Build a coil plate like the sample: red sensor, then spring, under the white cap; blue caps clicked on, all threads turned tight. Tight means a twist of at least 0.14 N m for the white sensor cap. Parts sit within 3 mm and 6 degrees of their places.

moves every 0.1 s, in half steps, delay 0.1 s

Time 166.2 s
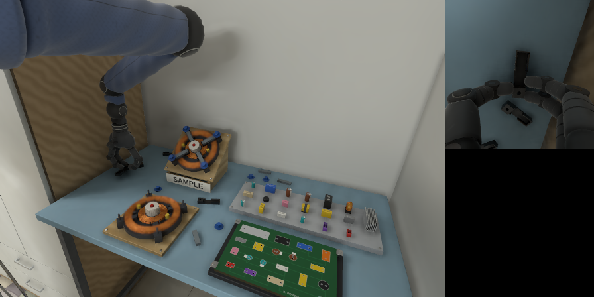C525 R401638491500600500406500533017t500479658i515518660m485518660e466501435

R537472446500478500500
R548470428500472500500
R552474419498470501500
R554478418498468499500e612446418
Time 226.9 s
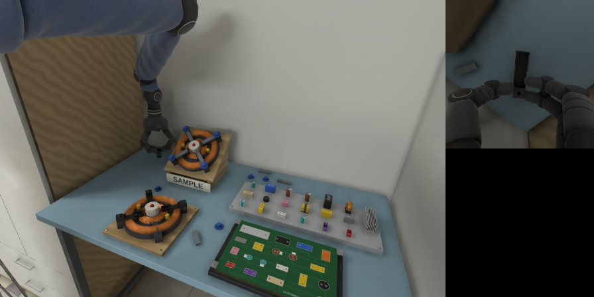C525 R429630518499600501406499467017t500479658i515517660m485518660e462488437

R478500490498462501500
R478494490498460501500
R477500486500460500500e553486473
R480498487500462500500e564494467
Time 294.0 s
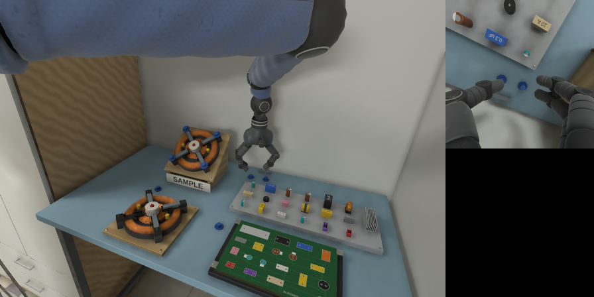C525 R540625475500600504400500503059t500459667i515540668m485540668e526493377

R545524572503510497500e466550555
R532524547e475546536
R513530523501504498500e488550516
R500526508
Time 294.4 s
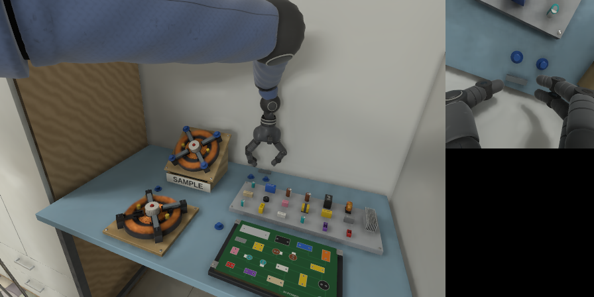C525 R550630490501600505400500509059t500459667i515540668m485540668e516498392

R496516501501500498500
R494508500
hold
hold
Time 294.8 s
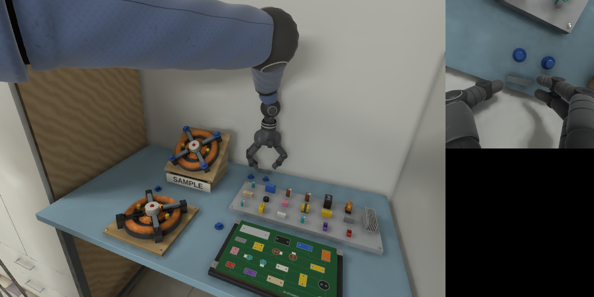C525 R551634491502600505400501509059t500459667i515540668m485540668e515501394

hold
hold
hold
R495500497
hold
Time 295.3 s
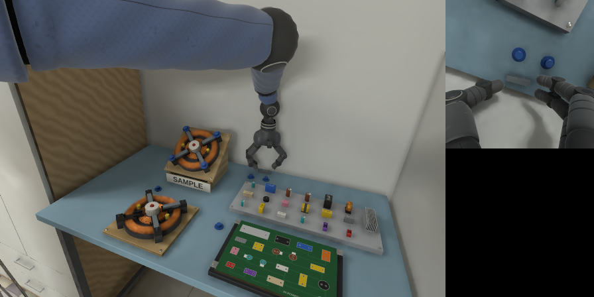C525 R551634491502600505400501509059t500459667i515540668m485540668e515502394

R495500497
hold
hold
hold
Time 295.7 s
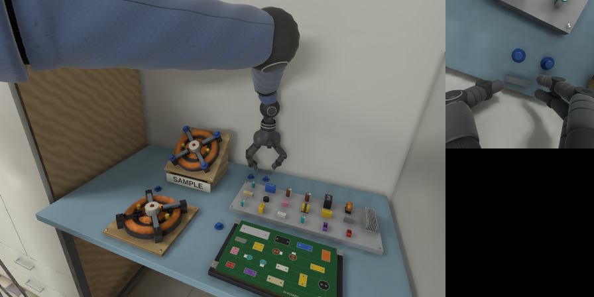C525 R551634490502600505400501509059t500459667i515540668m485540668e515501393

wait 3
R497510497500502500500
R499518496500504500500
R499526496
R495526497
R496520499
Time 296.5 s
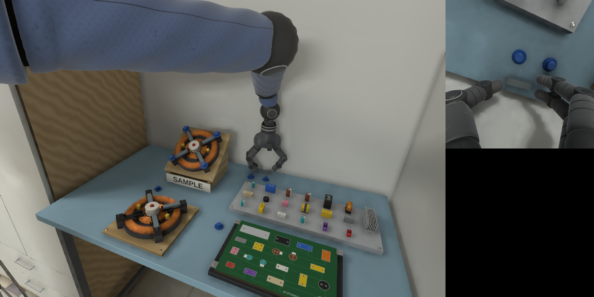C525 R551637490502600505401501511059t500459667i515540668m485540668e515504393

R496512501
hold
hold
hold
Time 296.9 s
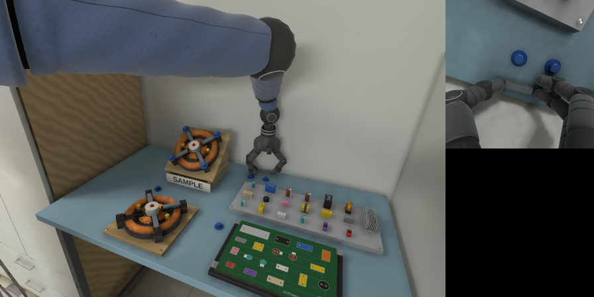C525 R551640490502600505401501511059t500459667i515540668m485540668e514506394

R496504499t500502497i500497495m500497495
R496508499t500503498i500499500m500499500
R496510499t500507497i500495499m500495499
R494510500t500512496i500492499m500492499
R494512500t500513495i500490498m500490497
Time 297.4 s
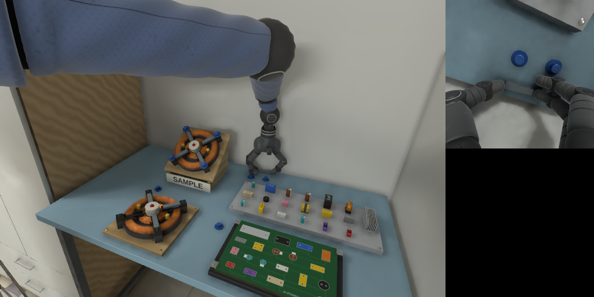C525 R551641490502600505401501511053t500462665i515537666m485538667e514506394

R498514499t500508497i500494499m500492498
R498512499i500499499m500493498
Rt500505498i500503500
Rt500504498m500493498
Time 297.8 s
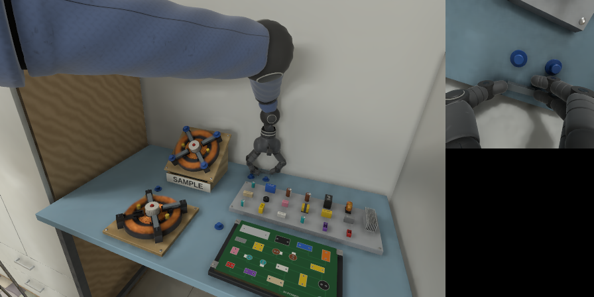C525 R551641490501600505401501511045t500466663i515529664m485537665e514507394

Rt500503498i500504500m500494499
Rt500502499i500505501m500496499
hold
R496506499t500503497i500503499m500494498
R496502499
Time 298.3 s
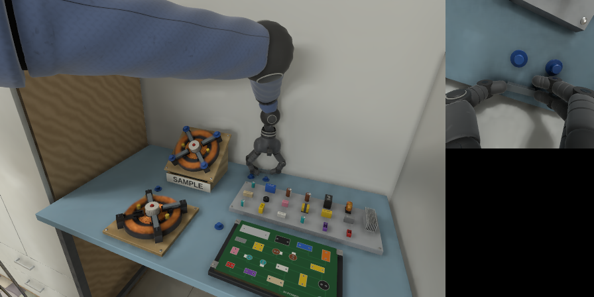C525 R551642490501600505401500511047t500465662i515531663m485538664e514507394

R496494499
R496484499i500498499
R496478499
R493476498
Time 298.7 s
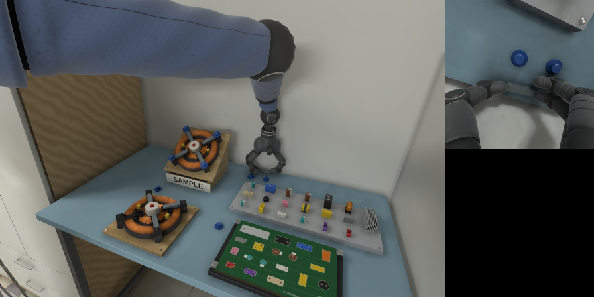C525 R551640490502600505401501511048t500465660i515533662m485537663e514506394

R496476499t500504497i500498498m500492496
R496484499
R496494499
hold
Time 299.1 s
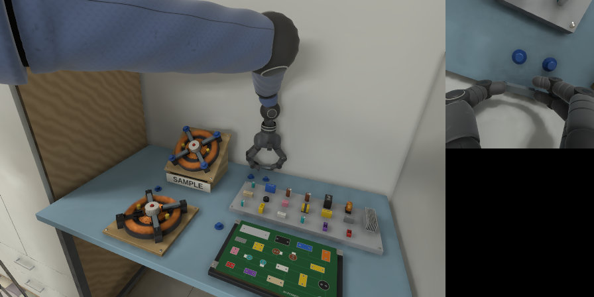C525 R551636490502600505401501511046t500465659i515530660m485537662e516503393

hold
R498490494498502501500
R500480485498506501500
R504478457500514500500
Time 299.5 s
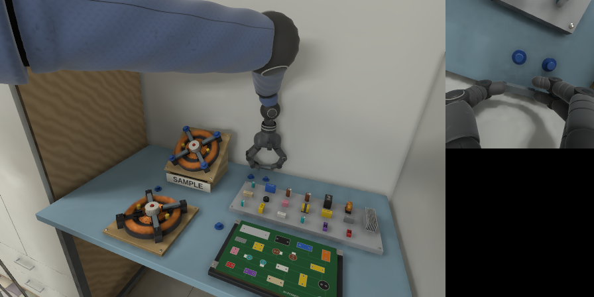C525 R551635489502600505401501512046t500465659i515530659m485537662e516503393

R508486427500522500500
R515492406500530500500e562502397
R523500406500534500500
R546506429501534502500
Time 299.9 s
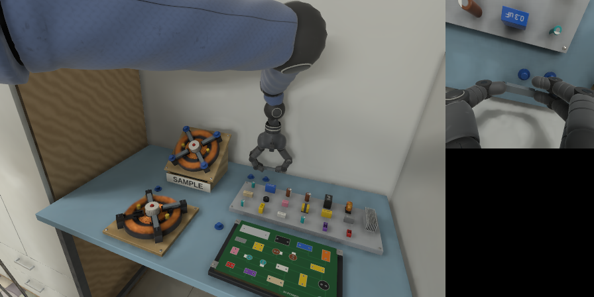C525 R554632476503600505404502527046t500465659i515530659m485537662e525499378

R570512455499534502500
R586516482498530501500
R584520497498528501500
R563522497498522501500
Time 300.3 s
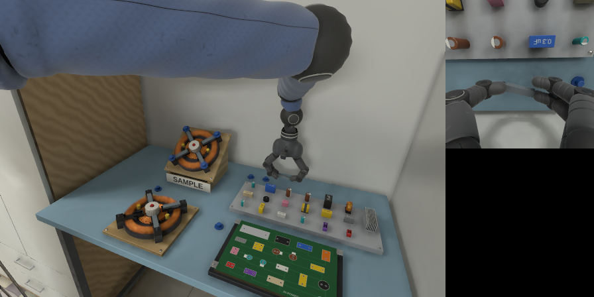C525 R569634465503600504413501549046t500465659i515530659m485537662e529502370

R537522492499514498500
R514518492
R503514495
R496508499500502500500
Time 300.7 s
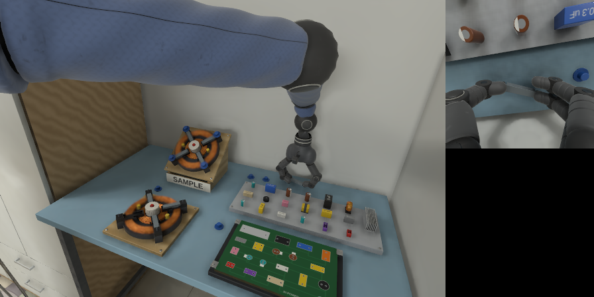C525 R580638463503600503419501559046t500465659i515530659m485537662e527507373

R494504502500502500500
hold
R494500500
hold
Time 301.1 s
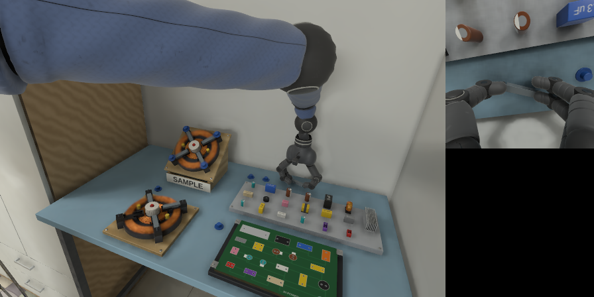C525 R580639464504600503420501560046t500465659i515530659m485537662e527508374

R493504498
R493510498
R494514500
R496512499
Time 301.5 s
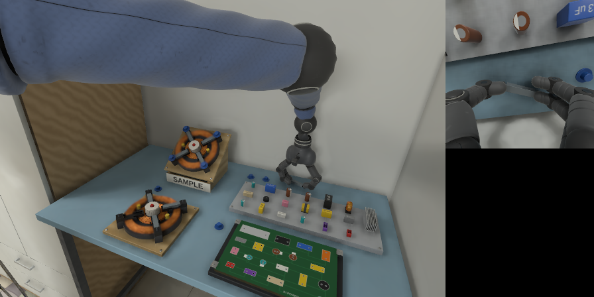C525 R580640464504600503420501560046t500465659i515530659m485537662e527508374

R495510497
R495508497
R493508498
hold
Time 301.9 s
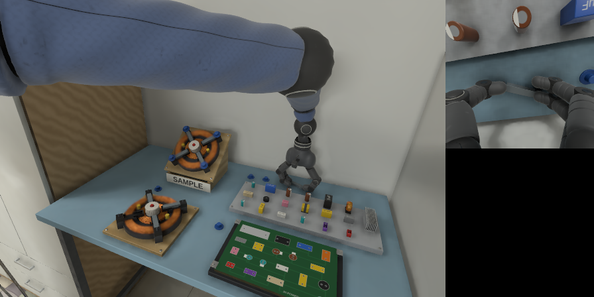C525 R580642464504600503420501560046t500465659i515530659m485537662e526509374

R495496497
hold
hold
hold
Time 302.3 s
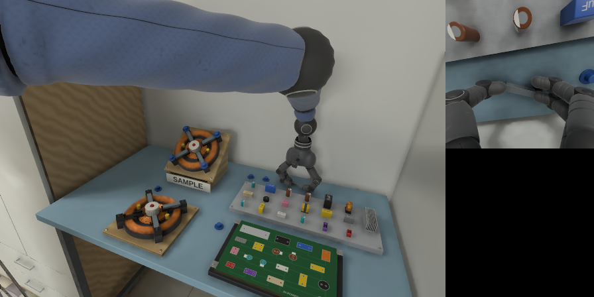C525 R580642464504600503420501560046t500465659i515530659m485537661e526509374

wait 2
R494498500t500503499m500495498
R494494500t500501500m500498500
Rt500499501i500501500m500501501
R493498498t500498504i500503500m500502504
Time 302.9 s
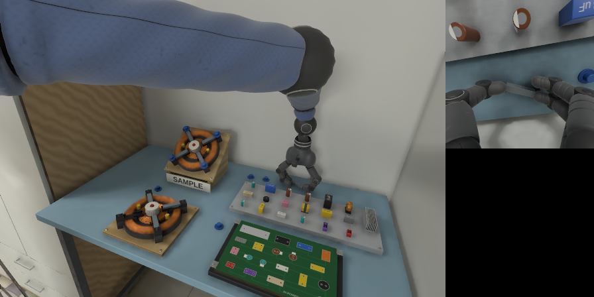C525 R580641464504600503420501560047t500464659i515530659m485537662e526509374

R493494498t500498505i500504501m500503506
R496488499t500496507i500507506m500504507
R496480499t500497504i500507508m500501503
R493474498i500506507
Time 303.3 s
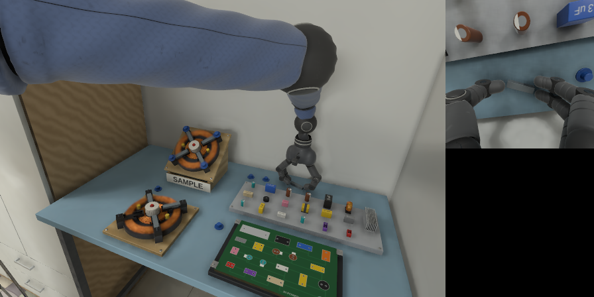C525 R580639464504600503420501560056t500460666i515536663m485542668e527508374

R493470498t500498501
R494472500t500499500m500499500
R494484500
hold
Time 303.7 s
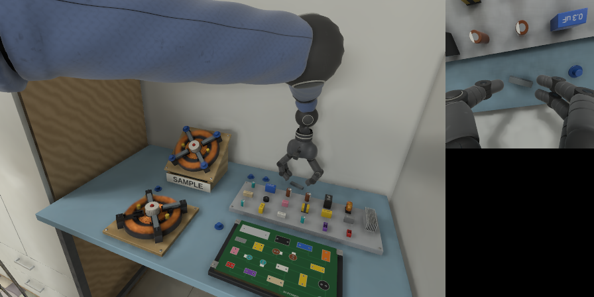C525 R580633464504600503420501560060t500458667i515540668m485541668e528504372

hold
hold
hold
R494500500500496500500t500506495i500491492m500491492
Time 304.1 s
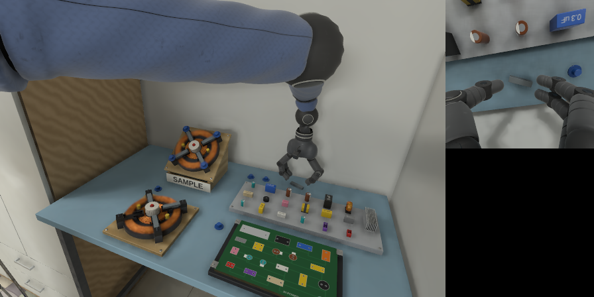C525 R580633464504600503420501560059t500459667i515540668m485540668e528504372

R494500500500490500500t500512492i500488492m500488492
R494500500498480501500i500489493m500489493
R496500499498472501500i500491498m500491498
R496500501498466501500
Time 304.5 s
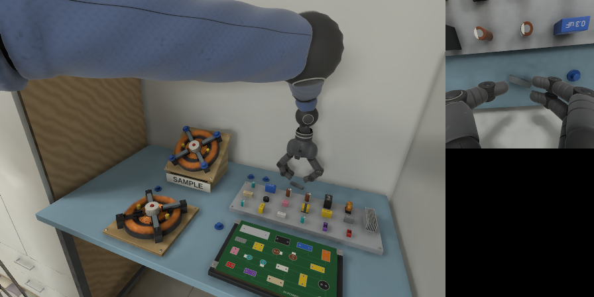C525 R580633464503600503414501550037t500470659i515529660m485529660e528503372

R496500501499464502500t500502500i500495500m500495500
R494500502499464502500t500503500
R496500499500464500500t500504500i500500499m500500499
R496500499500464500500t500505499i500499499m500499499
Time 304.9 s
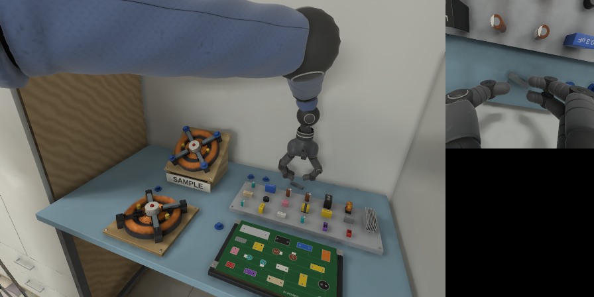C525 R580633464501600503403501525028t500472658i515523660m485523660e527502374

R496500499498464501500t500502500i500500501m500499500
R496500501498466501500i500498500m500498500e490518522
R496500501498466501500t500502499i500496499m500496499
R494500502498464501500t500500501i500501500m500501500
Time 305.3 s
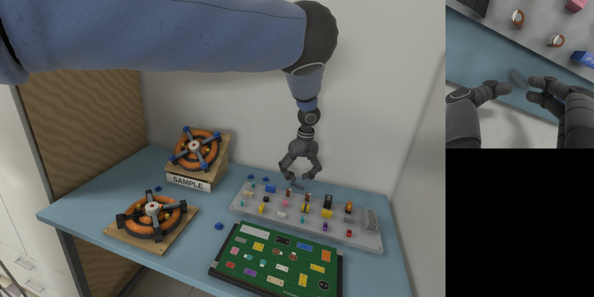C525 R580633464501600503400501499025t500475658i515522660m485522660e526499376

R494502500498464501500i500501500
R496502499498464501500t500499501i500502501m500502501e491540513
R494502500498464501500
R494504500498464501500e491546511
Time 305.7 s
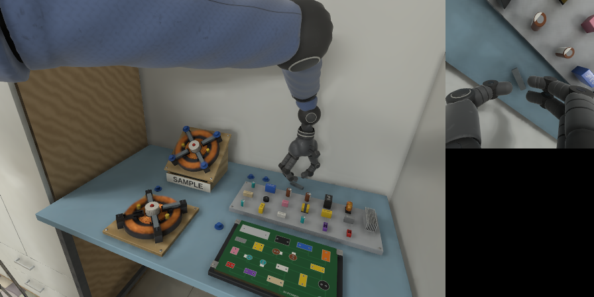C525 R580633465500600502404500471025t500475659i515523660m485523660e525498379

R494502500498464501500
R494504500498466501500
R494504502500466500500
R494506500499470498500e494542508
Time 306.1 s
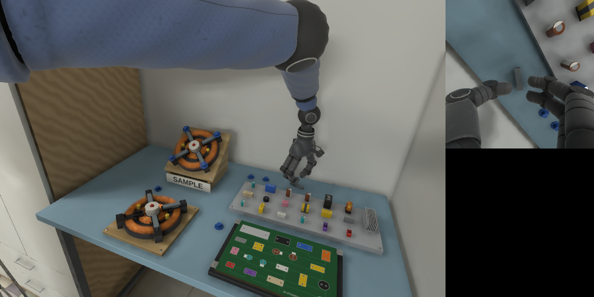C525 R580633465499600501416500446025t500475659i515523660m485523660e524499380

R495506497498476499500e491554507
R495512497498486501500
R493514498
hold
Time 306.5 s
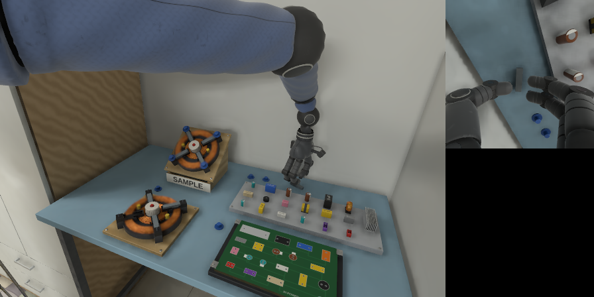C525 R580635465500600500425500434025t500475659i515523660m485523660e523501381

R493502498
hold
hold
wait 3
R495510497
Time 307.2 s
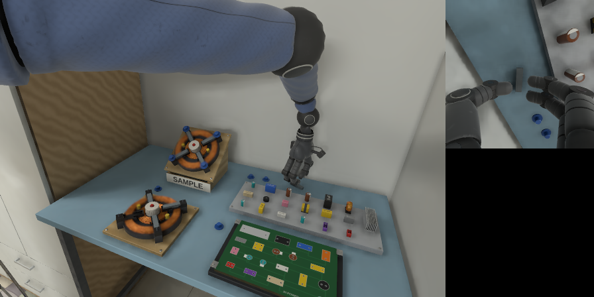C525 R580635465500600500425500434025t500475659i515523660m485523660e523501381

R497520497500498500500
R495528497
R493526498
R493520496
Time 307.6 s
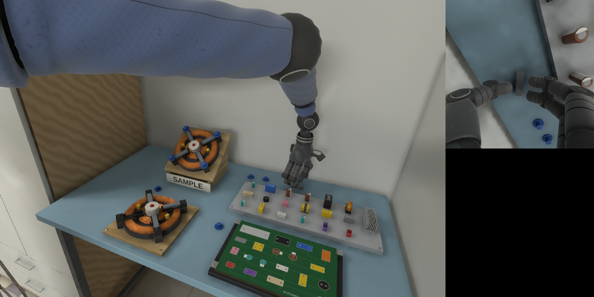C525 R580639465500600500426500433025t500475659i515523660m485523660e523504382

R493512498
R493506498
hold
hold
Rt500506500i500495500m500495500
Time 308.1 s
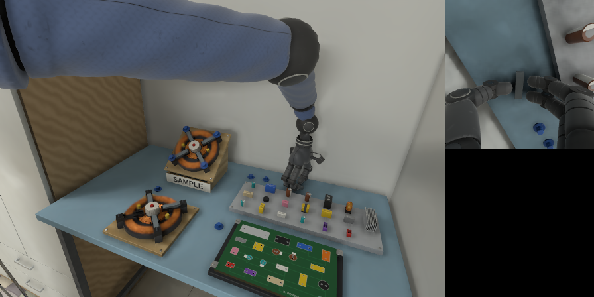C525 R580641465500600500426500433025t500475659i515523660m485523660e522506382

hold
Ri500495500m500495500
Rt500503500i500495500m500495500
Rt500503500i500495500m500495500
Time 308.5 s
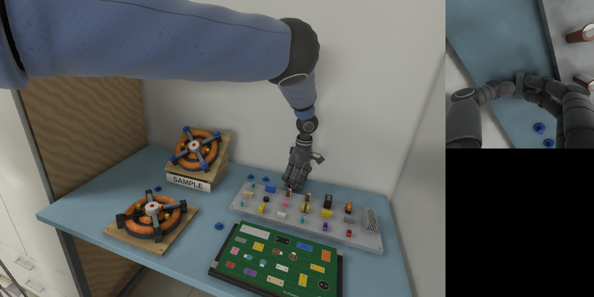C525 R580641465500600500426500433015t500481659i515518660m485518660e522506382

Rt500503500i500495500m500495500
Rt500504500i500495500m500495500
Rt500500499i500499499m500499499
Rt500501498i500498499m500498499
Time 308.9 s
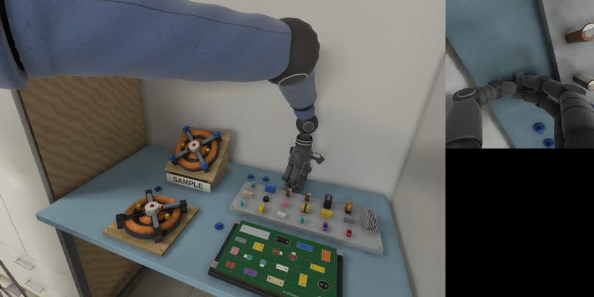C525 R580641465500600500426500433008t500483660i515514661m485514661e522506382

Rt500502497i500498498m500498498
R495500497
R495492497t500503499i500498499m500498499
R495484497
R493478498t500504499i500497499m500497499
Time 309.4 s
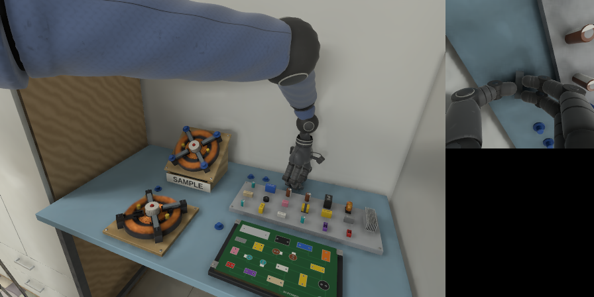C525 R580641465500600500426500433008t500483658i515513660m485513660e522505382

R493482498t500505498
Ri500496498m500496498
R495502497t500505497
Ri500495498
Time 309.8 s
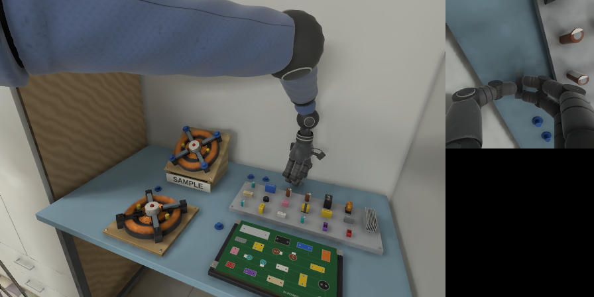C525 R580637465500600500425500433007t500484659i515513660m485513660e523503381

hold
R493494498
R495480497
R488466495
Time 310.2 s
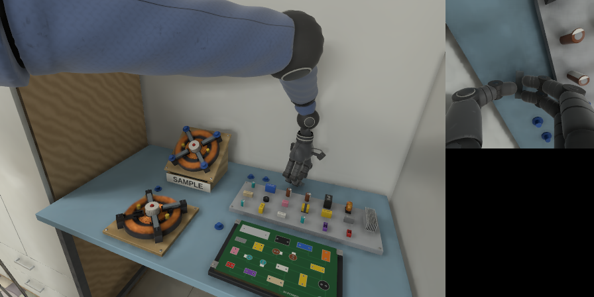C525 R580637465500600500426500433007t500484659i515513660m485513660e523502381

R476458490500496500500
R453460482500490500500
R425466469498484501500
R406472462499478502500
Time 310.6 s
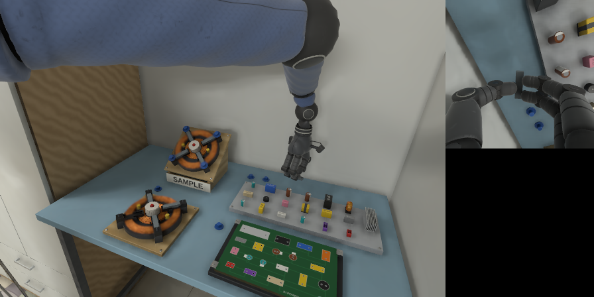C525 R576628463501600501428501431007t500484659i515513660m485513660e527495375

R398478462499476502500
R393484462499476502500
R394488464499476502500e524492437
R393490462499476502500e520490440
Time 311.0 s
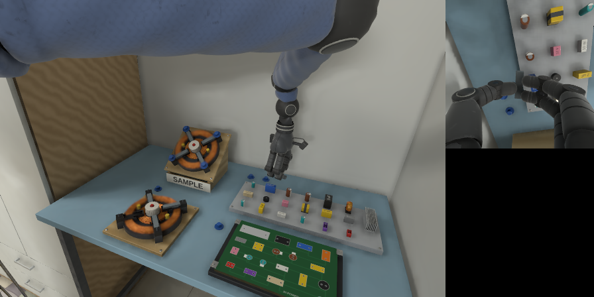C525 R555623455501600501441501420007t500484659i515513660m485513660e533488362

R394490464499474502500
R393492462497474503500
R393492462497476503500
R392494462499476502500
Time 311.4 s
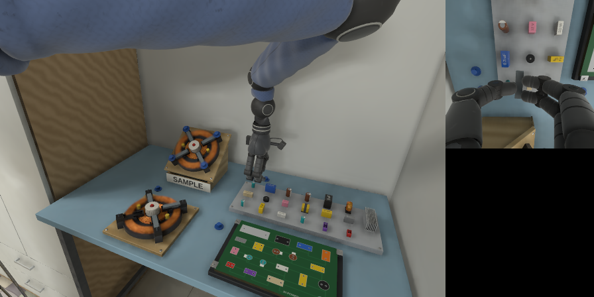C525 R534621446501600501457501410007t500484659i515513660m485513660e535483355

R393496462499476502500
R395496461499476502500e515502450
R393498462499474502500
R394498464497474503500
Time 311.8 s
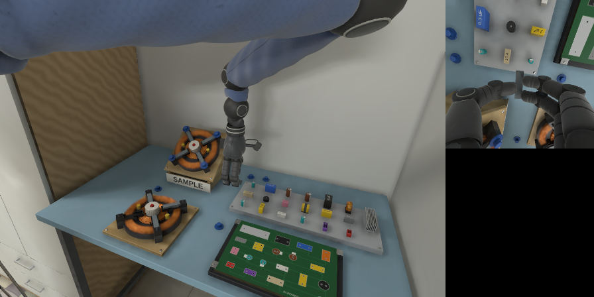C525 R512619437501600501474501404007t500484659i515513660m485513660e536481352

R396498463497476503500
R396498463499476502500e513508459
R395500461498476501500e512508463
R395500461498476501500e512508468
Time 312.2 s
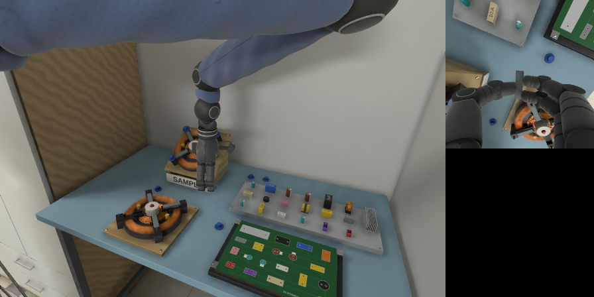C525 R489619429500600500492500400007t500484659i515513660m485513660e535480355

R396502463499476502500
R396502463499474502500
R395506461498474501500
R396506463498476501500e506516486
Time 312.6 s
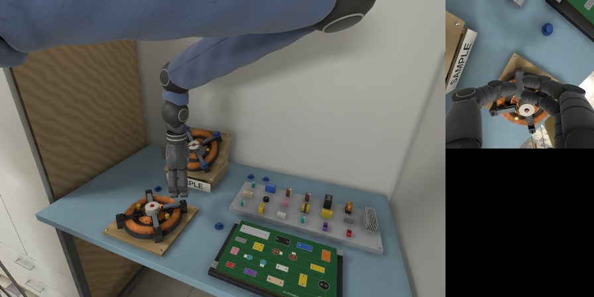C525 R467619420500600500511500401007t500484659i515513660m485513660e531481364

R396508463498476501500e507518488
R400510464499476502500e508520485
R407514464499478502500
R425522471498484501500
